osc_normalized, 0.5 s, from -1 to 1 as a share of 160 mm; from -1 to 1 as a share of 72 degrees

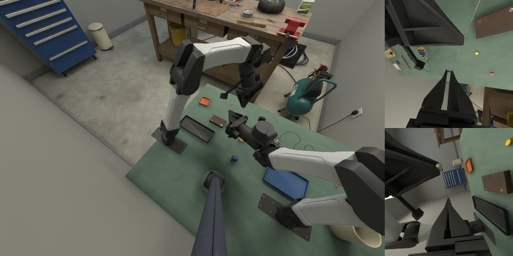R 299 90 141, 32 94 -13, -7 -11 -99, 0. L 361 59 148, 0 -49 -87, 51 75 -42, 9. Camera -105 37 628, 41 28 -87, 56 -83 0

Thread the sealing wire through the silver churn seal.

[0.000, 0.000, 0.000, 0.000, 0.000, 0.000, 1.00, -0.065, 0.047, -0.008, -0.004, -0.012, -0.038, 0.89]
